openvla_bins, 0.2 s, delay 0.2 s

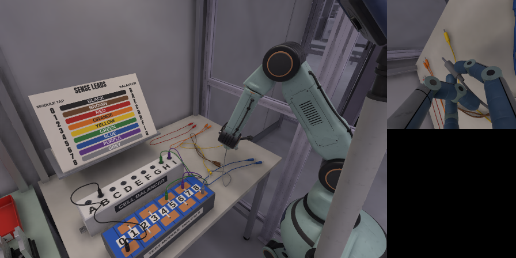R 194 63 1086, 19 12 97, -43 90 -2, 21, tips 0 29 102, 12 6 145, -11 6 145. Base. Camera 742, 3 -84 -54

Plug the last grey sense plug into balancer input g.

111 110 101 136 121 173 10 128 128 128 128 128 128 128 128 128 128 128 128
